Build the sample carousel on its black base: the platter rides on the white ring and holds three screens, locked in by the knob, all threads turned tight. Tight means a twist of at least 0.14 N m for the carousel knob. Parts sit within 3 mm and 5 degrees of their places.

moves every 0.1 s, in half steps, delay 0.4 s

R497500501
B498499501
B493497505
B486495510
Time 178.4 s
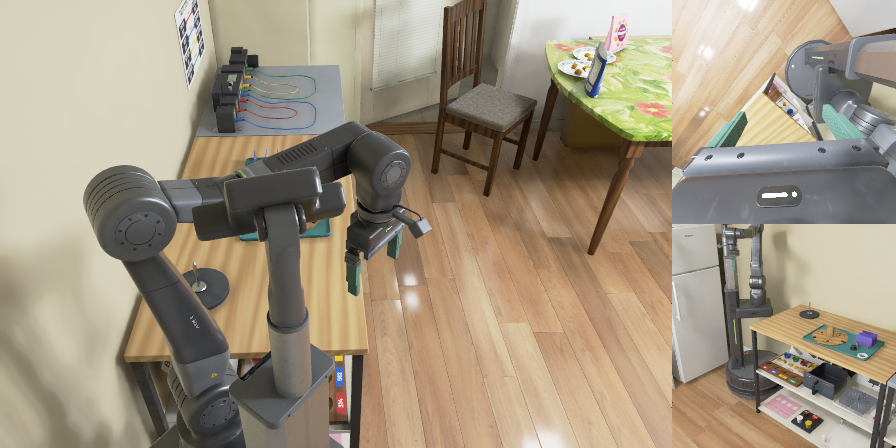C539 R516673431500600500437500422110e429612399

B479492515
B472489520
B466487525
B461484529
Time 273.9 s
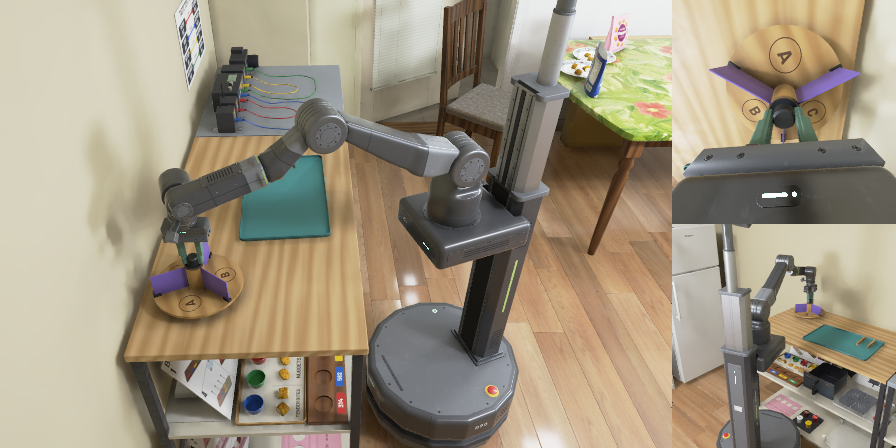C539 R406744517500600500402500521030e492653532

R502498501500524500500
hold
hold
R502498501500500500511
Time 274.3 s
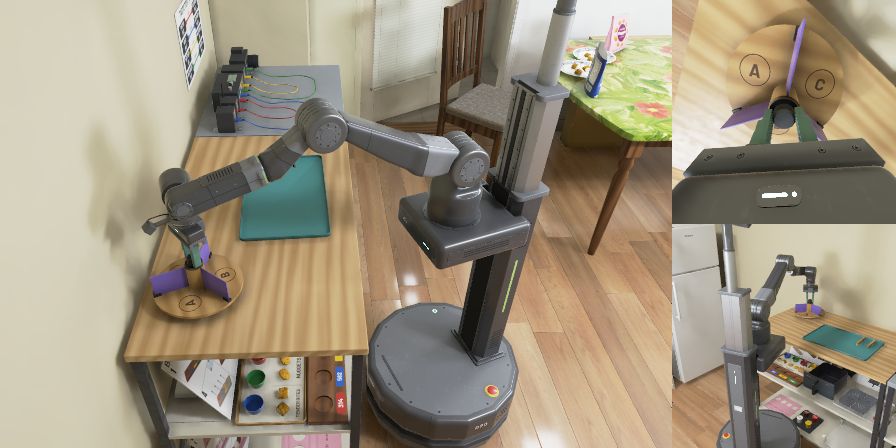C539 R406744517500600500442500582030e492653532

hold
hold
hold
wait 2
R503498499500492500500
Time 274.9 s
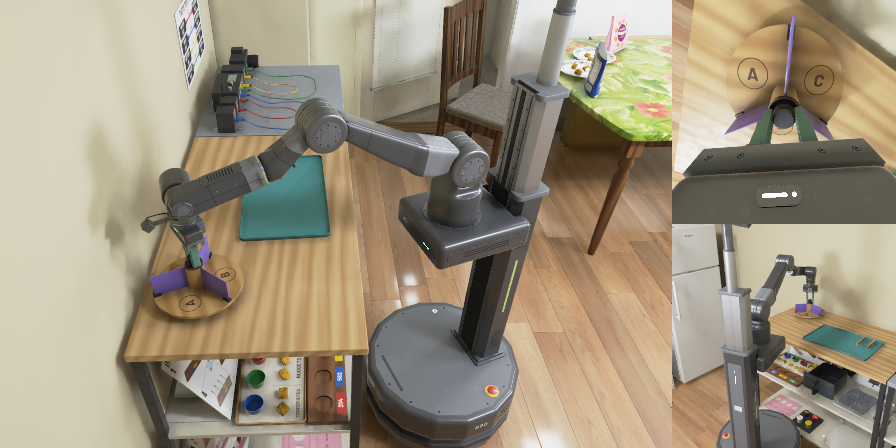C539 R406744517500600500443500582036e492653532

R503498499500450500500
R502498501500406500500
R502498501500388500500
R502498501500384500500
R503498499500382500500
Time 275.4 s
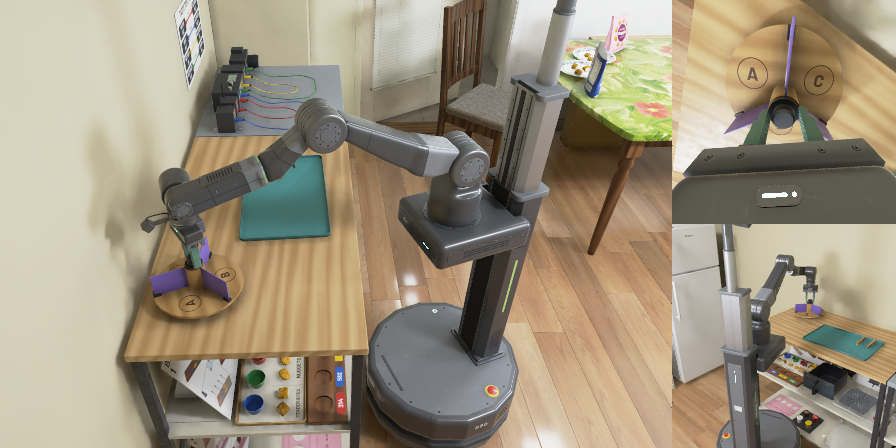C539 R406744517500600500437500578041e492653532

R503498499498382499500
R502498501498384499500
R502500501499384502500
R502498501499382502500
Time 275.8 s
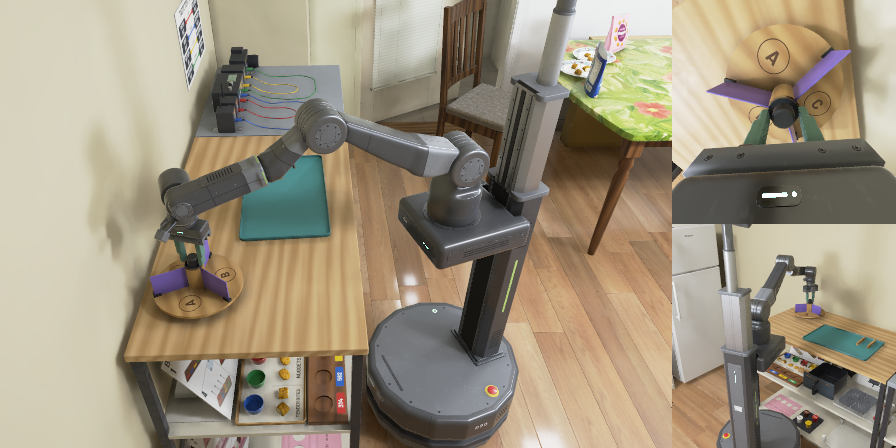C539 R406744517500600501400501493041e492653532

R502498501500382500500
R502498501500384500500
R503498499500384500500
R504498500500382500500
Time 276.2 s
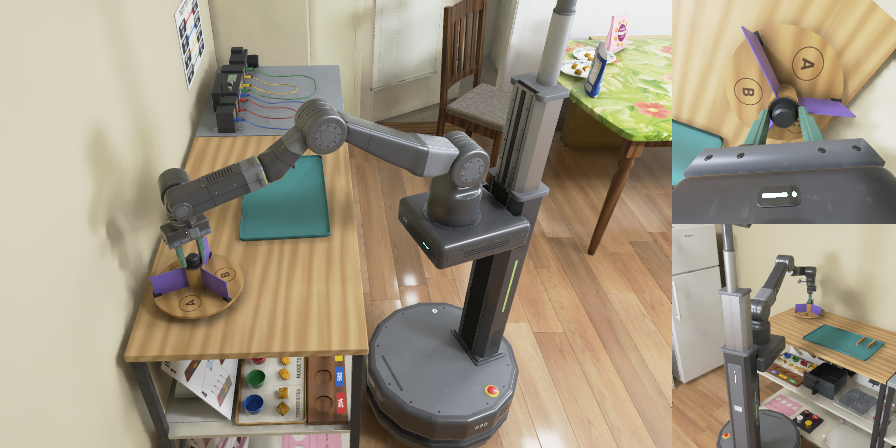C539 R406744517500600501433500426041e492653532

R502498501499382502500
R502498501499382502500
R502498501500384500500
R503498499500384500500
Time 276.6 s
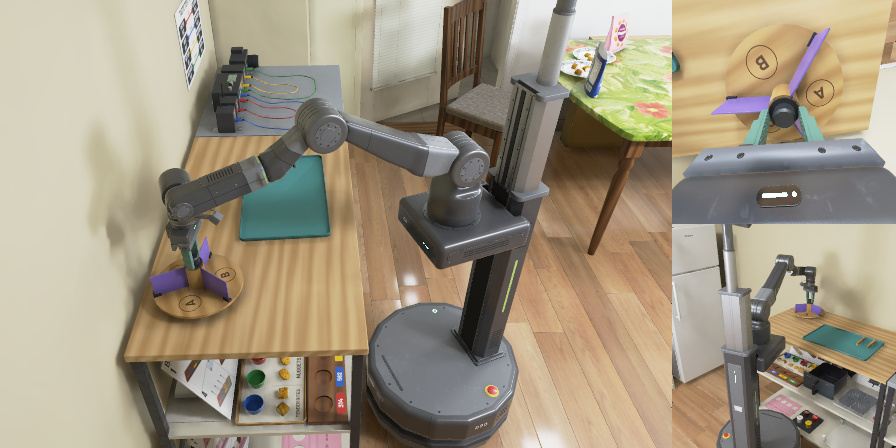C539 R406744517500600501515501401041e492653532

R503498499500382500500
R502498501499382502500
R502498501499384502500
R502498501500384500500
